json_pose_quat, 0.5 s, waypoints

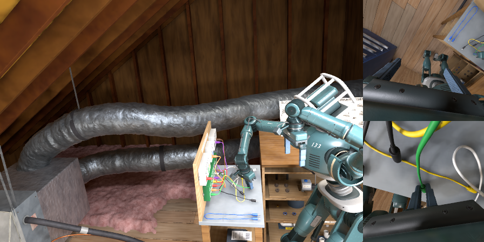R 352 -251 20, -25 -10 -96, 38 -92 -1, 13. L 331 250 448, 0 0 -100, 0 -100 0, 110. Base. Camera 886 1316 1038, -10 -94 -32, -98 14 -11
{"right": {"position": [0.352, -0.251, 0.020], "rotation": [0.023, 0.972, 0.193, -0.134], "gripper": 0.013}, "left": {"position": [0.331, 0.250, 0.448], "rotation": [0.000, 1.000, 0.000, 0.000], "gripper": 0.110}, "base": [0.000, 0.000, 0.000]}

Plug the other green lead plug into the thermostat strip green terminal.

{"right": {"position": [0.355, -0.251, 0.051], "rotation": [0.036, 0.956, 0.258, -0.133], "gripper": 0.000}}
